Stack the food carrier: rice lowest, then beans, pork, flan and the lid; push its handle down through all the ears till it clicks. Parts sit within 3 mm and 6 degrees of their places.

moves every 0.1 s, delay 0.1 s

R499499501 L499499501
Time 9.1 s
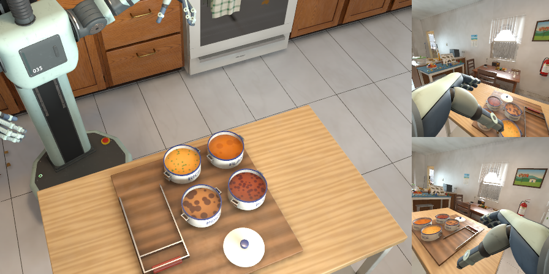C552 R371729440570568521554467423080t513490603i518589604m503590605r489590602e259727462 L476698516488557419405517526081t513510603i518411604m503411605r489410602e457716610

B501502499
B505507498
B509514495
B514521493
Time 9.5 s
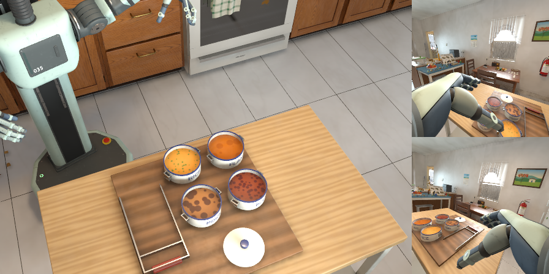C552 R372729439571568520554467422080t513490603i518589604m503590605r489590602e262727463 L478697516488557419405518527081t513510603i518411604m503411605r489410602e461715609

B519528490
B524534488
B527540486
R501500501 B530545484
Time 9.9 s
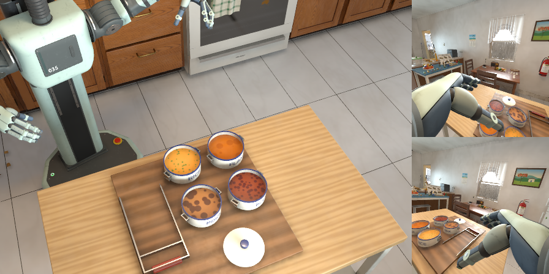C552 R386729439571568518551468420080t513490603i518589604m503590605r489590602e276727466 L494698512485557419406517530081t513510603i518411604m503411605r489410602e479715605

B533549482
B536553481
B538555481
B540558480
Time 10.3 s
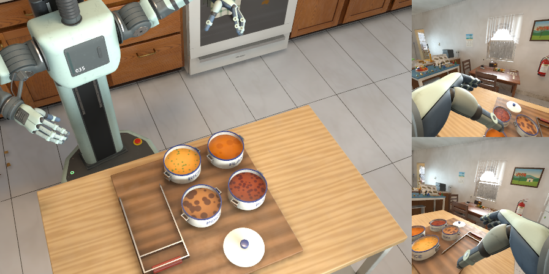C552 R406729438572568514546467418080t513490603i518589604m503590605r489590602e298727471 L518698504481557420408517535081t513510603i518411604m503411605r489410602e509715599

B540558479
B540558479
B540558479
B539556480
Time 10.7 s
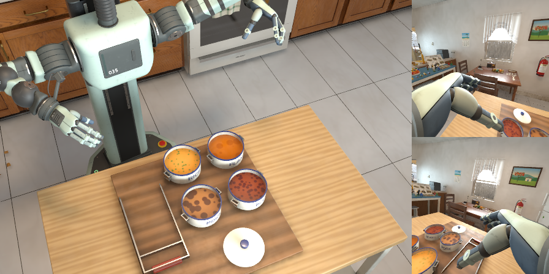C552 R430729435573568509541468415080t513490603i518589604m503590605r489590602e323727475 L546698494475557422410517541081t513510603i518411604m503411605r489410602e541715589

B537555481
B535551482
B533548483
B530543485
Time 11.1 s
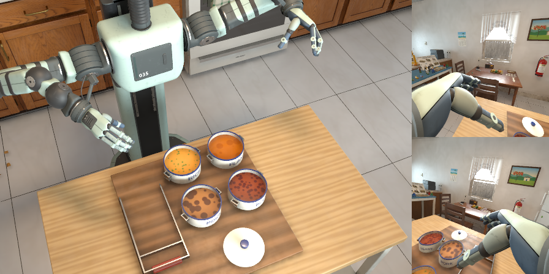C552 R450729432573568505536468413080t513490603i518589604m503590605r489590602e345727477 L569698484471557423413517546081t513510603i518411604m503411605r489410602e570715579

B525538487
B522532488
B517526490
B513519493
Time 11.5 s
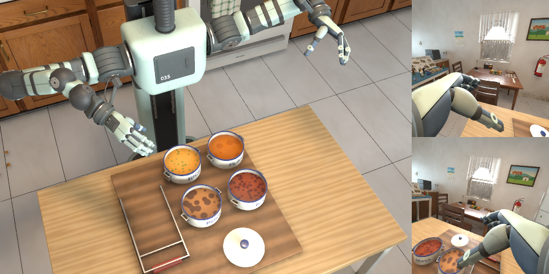C552 R463729429573568503533468411080t513490603i518589604m503590605r489590602e360728478 L584698477468557424414517549081t513510603i518411604m503411605r489410602e588715572

B508512496
hold
hold
hold
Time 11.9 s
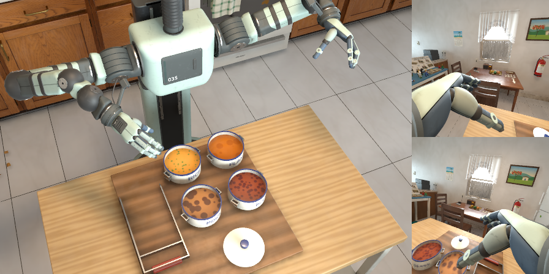C552 R465729428573568502533468411080t513490603i518589604m503590605r489590602e363728478 L587698475468557425415517549081t513510603i518411604m503411605r489410602e591715570

R496498501500497501500 L496505498499504498500t500497501i500503501m500503500r500503500
R496497500499493503500 L496512494498507496500t500494501i500506501m500507500r500507500
R494496499499489505500 L494518491497511494500t500491501i500509501m500509500r500509500
R491494500499487505500 L490520489496514492500t500490500i500510500m500510500r500510500
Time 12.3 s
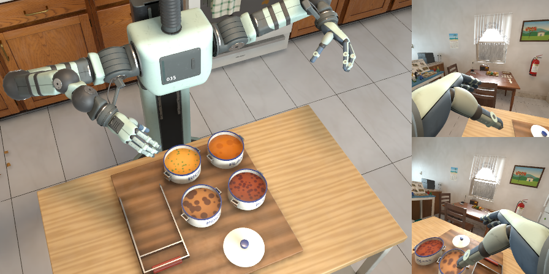C552 R463728428570571508542468415080t513490603i518589604m503590605r489590602e363727478 L584702473464557427421523557074t513504605i518418606m503417605r489417602e593720571

R489493500498485506500 L488522489495515491500t500489500i500510500m500511500r500511500
R488493500498484506500 L487523489495515491500t500489500i500510500m500511500r500511500
R489493500498484506500 L487524489495515492500t500489500i500510500m500511500r500511500
R489493500498484506500 L488524488495516492500t500489500i500511500m500511500r500511500
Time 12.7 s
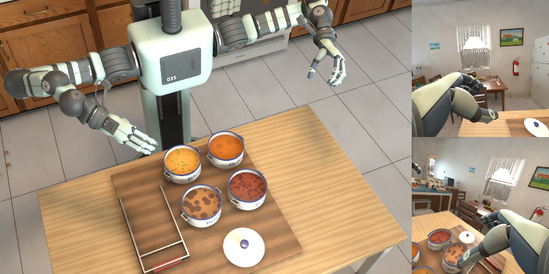C552 R458725428560577522563471428080t513490603i518589604m503590605r489590602e365724477 L578712468455558432439537571048t513491605i518431606m503431605r490430602e594730574

R489494500498485507500 L488524488495516491500t500499500i500501500m500502500r500505500
R489494501499485506500 L488524488495516491500t500490498i500505499m500503499r500505500
R490493501499486506500 L487523488495516491500t500501500i500503500m500502500r500501500
R491494501499487505500 L487523488495515491500t500498500i500505500m500505500r500504500
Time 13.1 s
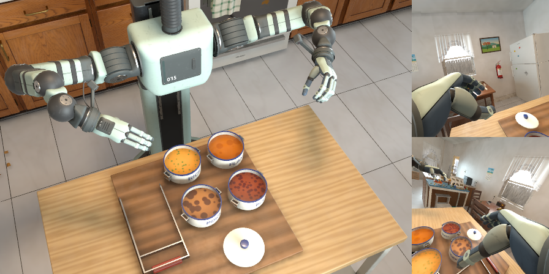C552 R453723428547582532580476444080t513490603i518589604m503590605r489590602e369716475 L572723462448560439464549579034t513483604i518437605m503436605r490437602e595734575

R493495501499490504500 L487524487495516491500t500500501i500501500m500502500
R495497501499493503500 L487524487495516491500t501483497i500508498m500504499r500502500
R497498501 L487524487495516491500t500499500i500501500m500501500
L486524488495516491500t500499500i500501500
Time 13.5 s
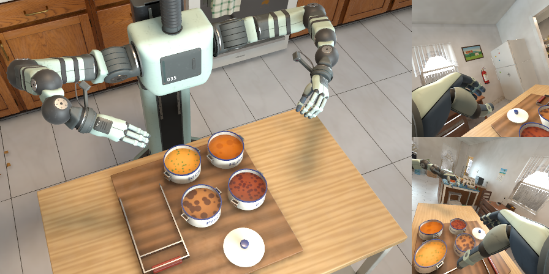C552 R451722428540585536586479454080t513490603i518589604m503590605r489590602e372711474 L567733457443563448490558581022t513476603i518443604m503440605r490440602e596733570

R499500501500500500500 L486523488496515491500t499505501i500497501m500500501
L486523487496515491500
R499499501 L486524487495516491500i500499500
L486523488495516492500t500501500
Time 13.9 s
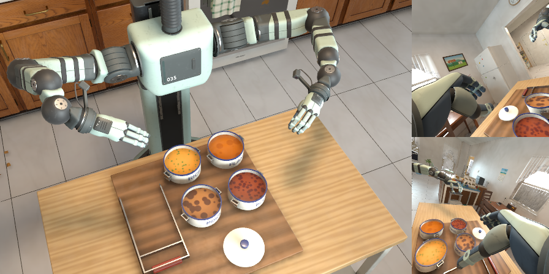C552 R451722428540585536586479454080t513490603i518589604m503590605r489590602e372711473 L561744451440568457517563576028t512480604i518440605m503440606r490440602e597731560

L486523488496516492500
L486523488496515491500
L485523488495515491500
L485523488495516491500
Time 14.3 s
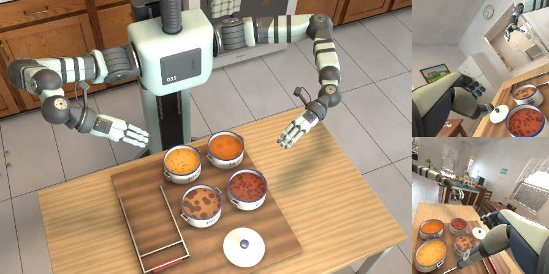C552 R451722428540585536586479454080t513490603i518589604m503590605r489590602e372711474 L555754446440573466541564565028t512481604i518440605m503440606r490440602e596729547

L485523488495516491500
L485523487495516491500
L486523488496515491500
L486523488496515491500
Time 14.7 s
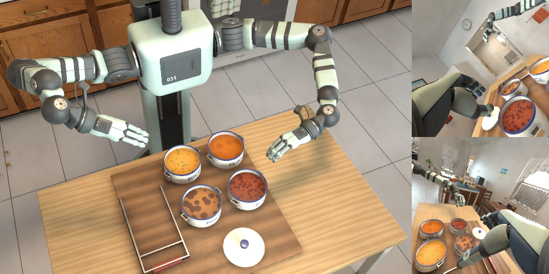C552 R451722428540584536586479454080t513490603i518589604m503590605r489590602e372711474 L549765440443579475563561548028t512481604i518440605m503440606r490440602e593729532

L486524489495514491500
L488526491496513492500
L491524494497509495500
L494520496498506497500
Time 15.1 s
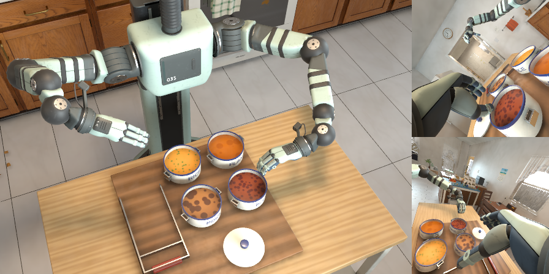C552 R450722428540584536586479454080t513490603i518589604m503590605r489590602e372711474 L545775436448583480577556531028t512481604i518440605m503440606r490440602e587731520

L498512499
L500503501
L500500502
hold
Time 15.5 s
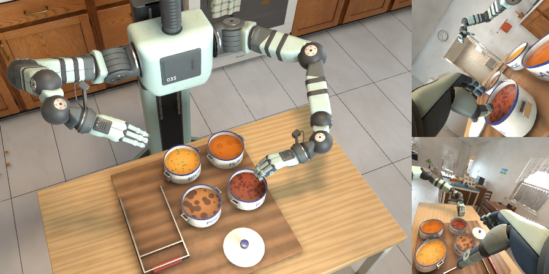C552 R450721428540584536586479454080t513490603i518589604m503590605r489590602e372711474 L544779435449584481578555529028t512481604i518440605m503440606r490440602e586733518

R500500501
hold
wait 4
R500499502 L500499502
R501498503 L501498502
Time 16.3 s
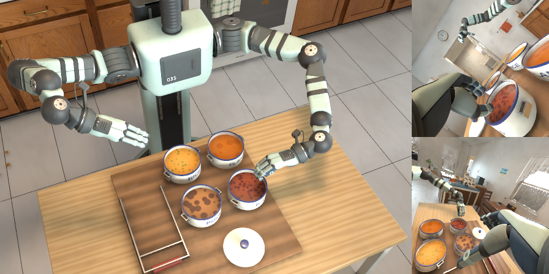C552 R450722428540584536586479454080t513490603i518589604m503590605r489590602e372711474 L544779435449584481578555529028t512481604i518440605m503440606r490440602e587733518

hold
R500499502
hold
hold
L505505505t500497500i500503500m500504500r500504500
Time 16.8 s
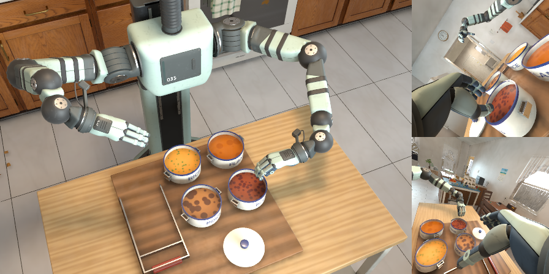C552 R451721428540584536586479454080t513490603i518589604m503590605r489590602e372711474 L544778436449584481578555529028t512481604i518440605m503440606r490440602e587732518

L510511509t500495500i500504500m500506500r500505500
L510515508i500504500m500506500r500505500
L506516505t500496500i500504500m500506499r500505500
L502518503t500496500i500504500m500506499r500505500
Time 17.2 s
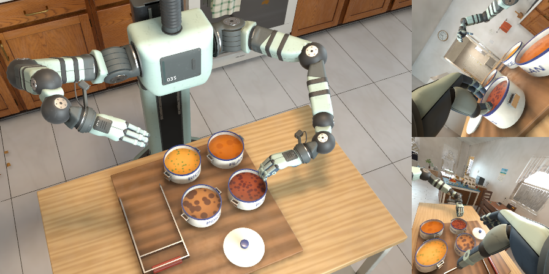C552 R451721429540584536586479454080t513490603i518589604m503590605r489590602e372711474 L548784438448584481578555529018t513476604i518445605m503447605r490446602e588735519

L500518502t500496500i500504500m500505500r500505500
L499515502t500496500i500504500m500504500r500505500
L500513502t500496500i500504500m500504500r500505500
L500508501t500496500i500504500m500505500r500505500
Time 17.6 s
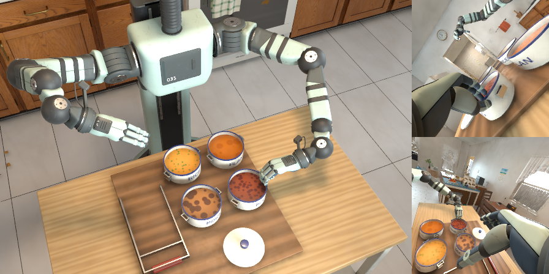C552 R450721428540584536586479454080t513490603i518589604m503590605r489590602e372711474 L548791438448584481578555529007t513471604i518450605m503453605r489450603e587739518

Lt500496500i500505500m500505500r500501499
Lt500501500i500505500m500504500
Lt500501500i500505500m500500499
Lt500492498i500503499m500503499r500503499
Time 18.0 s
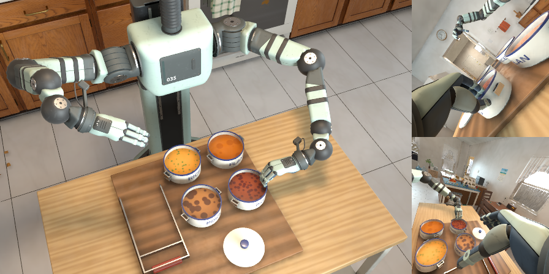C552 R450721429540584536586479454080t513490603i518589604m503590605r489590602e372711474 L548792438449584481578555529003t513471605i518454606m503456606r489450603e587739518

Lt502477490i499511494m500507496r501504499
Lt505465481i498518490m501511494r501506498
Lt505464478i498520489m501513493r501507497
L500500501500500500500i498520489r501508497
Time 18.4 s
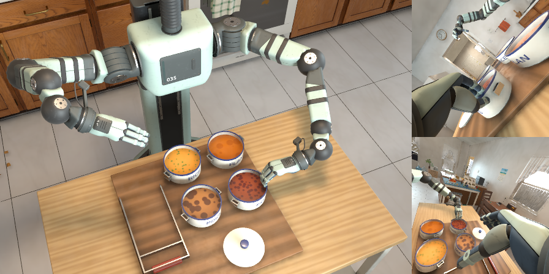C552 R451721429540584536586479454080t513490603i518589604m503590605r489590602e372711474 L548792438449584481579555529000t514464603i518455605m505456606r490450603e587739518

Lt504469481i498521488m499514492
hold
Li498521488
L499498501
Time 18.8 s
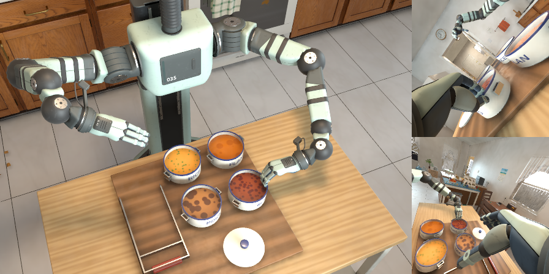C552 R451721429540584536586479454080t513490603i518589604m503590605r489590602e372711474 L548792438449584481579554529000t513464603i517455605m504457605r490452603e587739518

L499487501
L496474502t504472483i498519490m500512493
L488461506499501500500t504471482i498520489e504481510
L478456512499502500500t505469480i498520488m500513492r500507497
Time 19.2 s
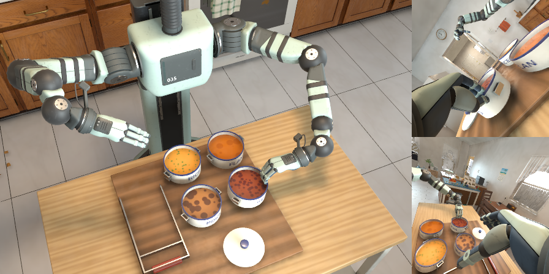C552 R451722428540584536586479454080t513490603i518589604m503590605r489590602e372711474 L546784439450584482579553529000t513464603i518456605m505457605r490452603e588733520

L466461517499503500500
L457474520500504500500
L452486521500505500500
L451493521500505500500
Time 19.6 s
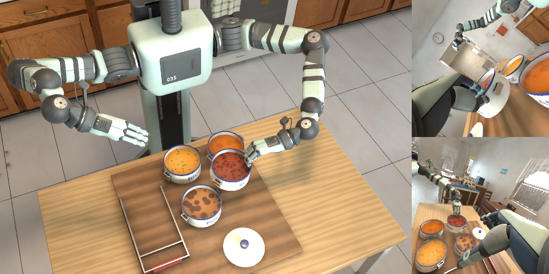C552 R450721429540584536586479454080t513490603i518589604m503590605r489590602e372711474 L528772447450585485582552525000t513464603i518456605m504457605r489452602e588724524

L450496522500504500500
L451496523500504499500
L453497522500504499500
L458498520500504500500e493496490
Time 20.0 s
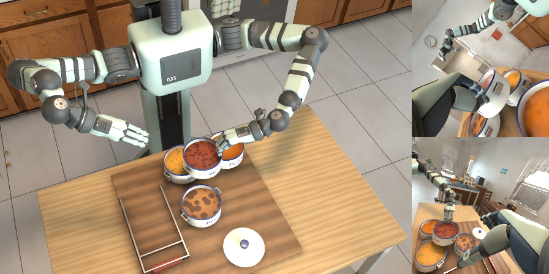C552 R450721428540584536586479454080t513490603i518589604m503590605r489590602e372711474 L507772456452587488584550520000t513464603i518456604m504457605r489452602e585720522

L467500516500503500500e494500490
L477500512500502500500e495500492
L489499506t505469481i498520489r501508497e497502494
L497498503
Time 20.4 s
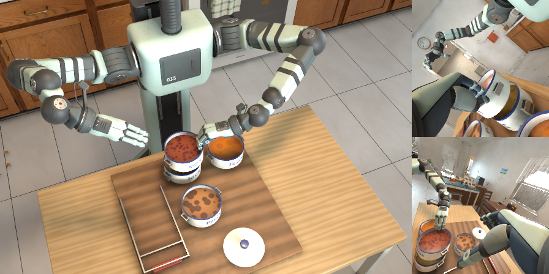C552 R450721428540584536586479454080t513490603i518589604m503590605r489590602e372711474 L497772461452587491586549518000t513465603i518456604m504457605r489452603e583719519

hold
L501499502
Lt506469481
hold
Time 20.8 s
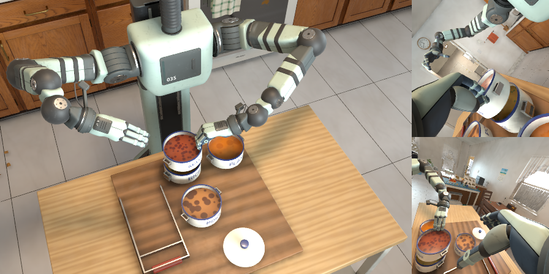C552 R450721428540584536586479454080t513490603i518589604m503590605r489590602e372711474 L497772461452587490586549518000t513465603i518456605m504458605r489453603e583719518

hold
Lt505469481
hold
Lt504469481
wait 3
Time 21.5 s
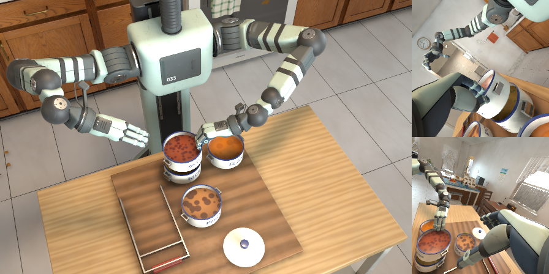C552 R450721428540584536586479454080t513490603i518589604m503590605r489590602e372711474 L497772461452587490586549518000t513465603i518456605m504458605r489453603e583719518

hold
L500502502499501502500
L499505503498502502500
L499507503498502501500
L498507503498501501500
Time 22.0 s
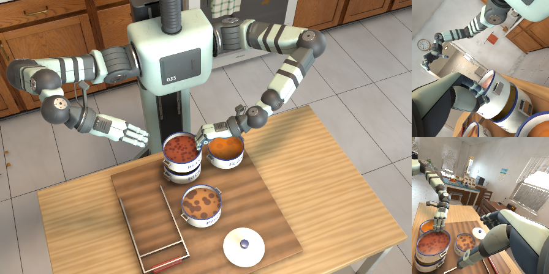C552 R450721428540584536586479454080t513490603i518589604m503590605r489590602e372711474 L496775461451587490585550515000t513465603i518456605m504458605r489453603e583720518

L499506503
L500505502
L501505502
L501505502
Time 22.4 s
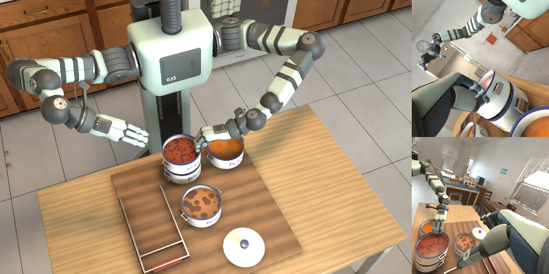C552 R450721428540584536586479454080t513490603i518589604m503590605r489590602e372711474 L496778461451587489585550515000t513465603i518456605m504458605r489453603e583722517

hold
hold
hold
hold
hold
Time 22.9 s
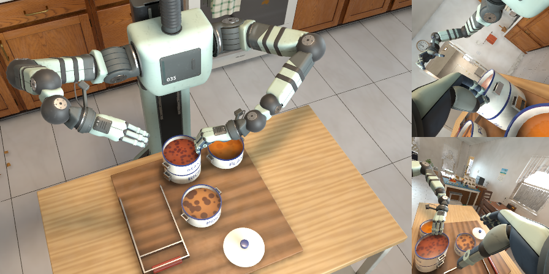C552 R450721428540584536586479454080t513490603i518589604m503590605r489590602e372711474 L496779461451587489585550515000t513465603i518456605m504458605r489453603e583722516

L500500501500500500500t503483492i499511495m500506496r501504499
Lt499500500i500501500m500501500r500501500
Lt500501500i500499500m500499500r500499500
L501500502
Lt500500499i500500499m500499499r500499499
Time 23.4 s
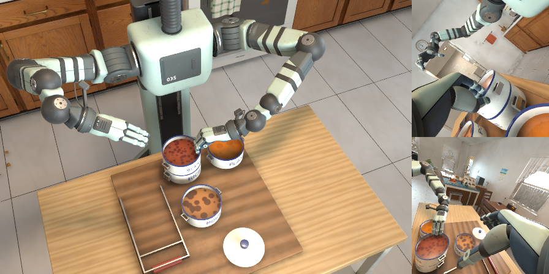C552 R450721429540584536586479454080t513490603i518589604m503590605r489590602e372711474 L496779461451587490586550515000t514467604i519454606m504456606r489452603e583722516

Li500500499r500499499
Lt500505500i500496499m500495499r500495499
Lt499510501i500491500m500489500r500492499
Lt499511501i499490500m500490500r501494500
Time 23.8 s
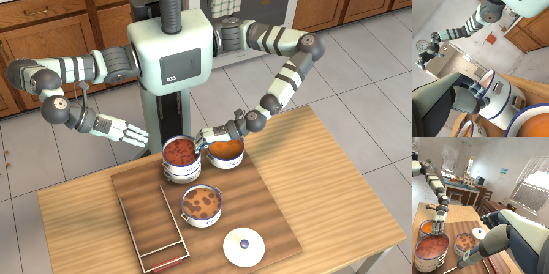C552 R450721428540584536586479454080t513490603i518589604m503590605r489590602e372711474 L496779461451587490585550515005t513469603i519451604m504452605r489448602e583722516

Lt499505501i499495501m500495500r501498500
Li499500501
Lr500501500
Lm499500500
hold
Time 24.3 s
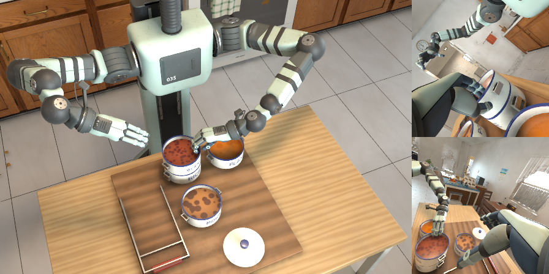C552 R450721428540584536586479454080t513490603i518589604m503590605r489590602e372711474 L496779461451587490585550515019t512477604i517445606m503445605r490445602e583722516

hold
L500487501t500503500i500497499m500497500r500497500
L501476498t500505500i500495499m500495500r500495500
L507477485t500504500i500496500
L514486470500500501500
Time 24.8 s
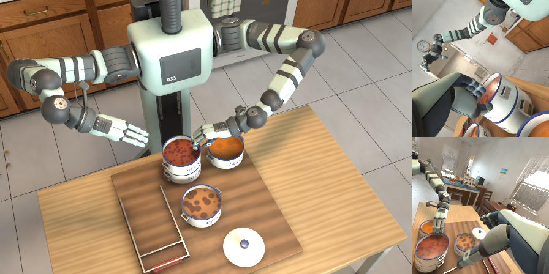C552 R450721429540584536586479454080t513490603i518589604m503590605r489590602e372711474 L497772458451587490586550515027t512480604i517441605m503441605r490441602e582719517

L518495459500500502500
L519504454500500503500
L519508454500499503500
L519510456
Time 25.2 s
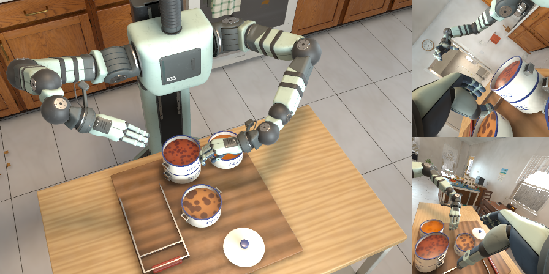C552 R451722428540584536586479454080t513490603i518589604m503590605r489590602e372711474 L505773439448585490584553515028t512481604i517441605m503440605r490440602e577725508

L518512460500499501500
L516514465500499502500
L511516475
L507515485
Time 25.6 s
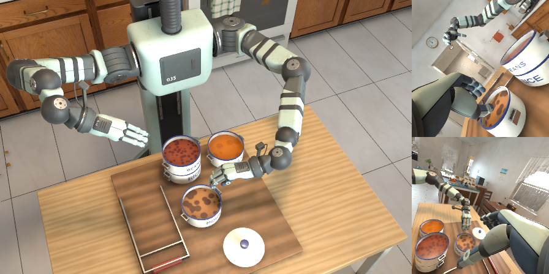C552 R450721428540584536586479454080t513490603i518589604m503590605r489590602e372711474 L511779423446584490582554516028t512481604i517441605m503440605r490440602e569735498

L504508494
L502502500
hold
hold
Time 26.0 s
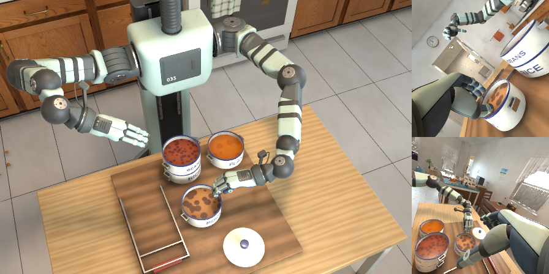C552 R450721429540584536586479454080t513490603i518589604m503590605r489590602e372711474 L512781422447584490582554516028t512481604i517441605m503440605r490440602e568737497

hold
L501507500t500498500i500502500m500502500r500502500
L502515499t500494500i500506500m500505500r500505500
L502519499
